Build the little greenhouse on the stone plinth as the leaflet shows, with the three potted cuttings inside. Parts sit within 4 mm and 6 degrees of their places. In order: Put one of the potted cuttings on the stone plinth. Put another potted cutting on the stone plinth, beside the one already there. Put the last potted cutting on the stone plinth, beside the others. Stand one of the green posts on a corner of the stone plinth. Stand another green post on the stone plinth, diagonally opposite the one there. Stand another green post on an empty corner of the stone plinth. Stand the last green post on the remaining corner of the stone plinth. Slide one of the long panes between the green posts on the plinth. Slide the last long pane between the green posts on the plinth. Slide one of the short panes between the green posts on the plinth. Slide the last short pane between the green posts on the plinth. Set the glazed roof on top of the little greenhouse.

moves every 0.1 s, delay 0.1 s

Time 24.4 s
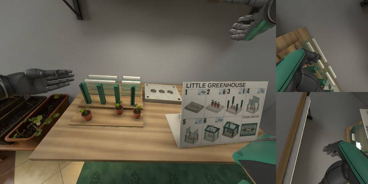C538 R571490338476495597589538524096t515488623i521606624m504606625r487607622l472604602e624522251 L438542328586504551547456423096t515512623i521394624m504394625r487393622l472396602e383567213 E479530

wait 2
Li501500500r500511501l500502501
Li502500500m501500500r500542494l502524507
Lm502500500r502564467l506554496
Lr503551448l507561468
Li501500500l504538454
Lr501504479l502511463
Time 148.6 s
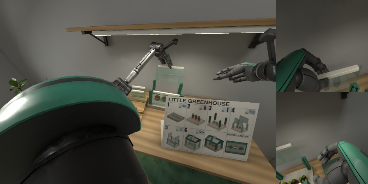C536 R595553348454567558578500562035t515522624i524572625m506572625r490540566l479539559e589533220 L561568419548588495475508404008t516467625i524445626m506443625r490457556l478459552e476565344 E560535

L499501500499500500500
L499504500498500499500
L500506500
L500506500
L499503500
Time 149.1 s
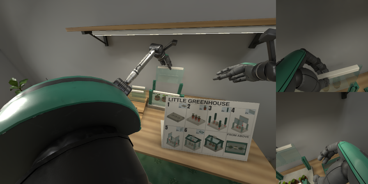C536 R595553348454567558578500562035t515522624i524572625m506572625r490540566l479539559e589533220 L561570419549587493475506403008t516467625i524445626m506443625r490457556l478459552e476566344 E560535

hold
hold
hold
L500501499
L500510499
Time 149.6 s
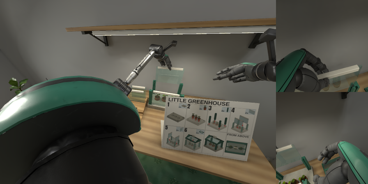C536 R595553348454567558578500562035t515522624i524572625m506572625r490540566l479539559e589533220 L561571419549587493475506403008t516467625i524445626m506443625r490457556l478459552e476566344 E560535

L500520500500501501500
L500527500
L500530500
L500531499
L500530499
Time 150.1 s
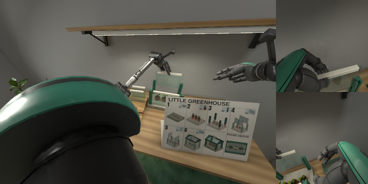C536 R595553348454567558578500562035t515522624i524572625m506572625r490540566l479539559e589533220 L561585419548587492474506404008t516467625i524445626m506443625r490457556l478459552e474571341 E560535

L500530499
L500530500e496507495
L501528500
L500526500
L500520498
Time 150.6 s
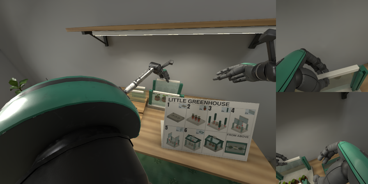C536 R596553348454567558578500562035t515522624i524572625m506572625r490540566l479539559e589533220 L561601419548587492474506404008t516467625i524445626m506443625r490457556l478459552e473575339 E560535

L500512499501500501500
L500504500
L500501500500500500500
hold
L500499499
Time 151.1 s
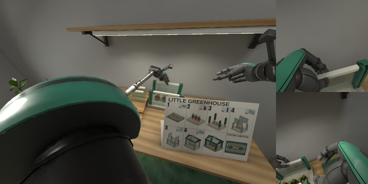C536 R596553348454567558578500562035t515522624i524572625m506572625r490540566l479539559e589533220 L561604419547588493474506404008t516467625i524445626m506443625r490457556l478459552e473576338 E560535

R500500498t500497500i500503500m500503500 Lt501493498i499506498m500502499
R504501488500503500500t500491500i500508500m500509500 Lt500498500i500502500m500501500
R508504476500505500500t500486500i500513500m500514500 L499498500t500501500i500499500m500499500
R511505463500508500500t500487500i500512500m500512500 Lt500501500i499498500
R513507454499510500500 L499496499t500501500i499498500m500498500
R515508449499511500500e517496453 L496487500t500502500i500497500m500497500
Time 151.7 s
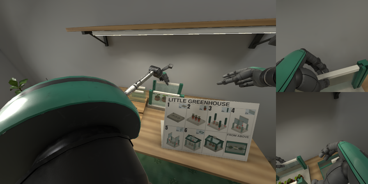C536 R599555336460567562584500555063t515508624i524585625m506586625r490540566l479539559e596533205 L561604419547588493474506404011t515469625i524443627m506442626r490457556l478459552e473576338 E560535

R515508449499511500500 L490478500t500505500i500494500m500494500r500501501l500501501
R515508449499511500500 L481473492499502499500t500509499i500487499m500490499r500502504l500501504
R515510449498511500500 L473474481498504498500t500510499i500487499m500489500r500501503l500501503
R515509450499511500500e504504454 L468474473498505498500t500506499r500501507
R515510450499511500500e501503454 L467476468498506498500l501502503
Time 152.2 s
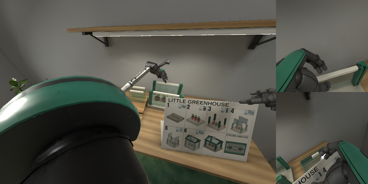C536 R608560310474568568593500536066t515506624i524587625m506587625r490540566l479539559e601534180 L552593414549587490471506404033t515478624i524430626m506430625r490459560l478460555e459575338 E560535

R515512449498511500500e498505456 L468481464497508497500
R516510450499510500500e494503457 L470482462496510496500m500499500r500500502l501501503
R515513450499510500500e491504457 L472490458495511496500
R515513451499511500500e489504459 L474493456495512495500r500500501e482519473
R515515451498511500500e487505460 L476498454495512495500l500500501
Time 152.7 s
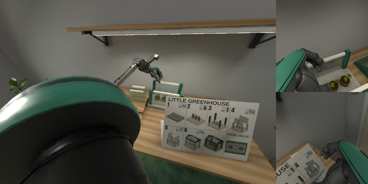C536 R616566283488569571599500517066t515506624i524587625m506587625r490540566l479539559e597537157 L536584394552583478457503410037t515479624i524427626m506428626r490460565l479462558e443581327 E560535

R516515451498511500500e485506462 L477499454495512495500
R516514452499511500500e482505461 L478498454495513495500
R515516452499511500500e480505463 L478499453494513495500l500499501
R514513454499510500500e479501467 L478497455495512495500
R512514457499510500500 L479499458495511496500
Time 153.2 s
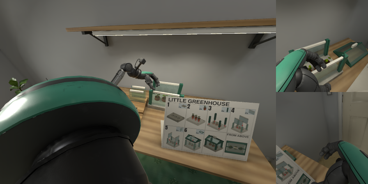C536 R624573258502570571600500496066t515506624i524587625m506587625r490540566l479539559e587539138 L524582369553575461439501421037t515479624i524427626m506428626r490460566l479461559e437590311 E560535

R510511466499508500500 L484499467496510497500
R508508476499506500500 L489500477497507497500
R505504489 L495501488498504498500
hold
R500500500500500500500
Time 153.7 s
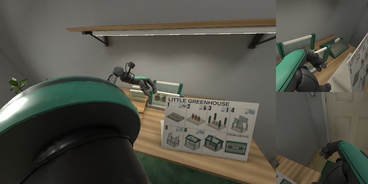C536 R628578244510571570599500486066t515506624i524587625m506587625r490540566l479539559e581539131 L518581356551571451430501428037t515479624i524427626m506427626r490460566l479461560e435593304 E560535

hold
L499499500
hold
Re499509500
hold
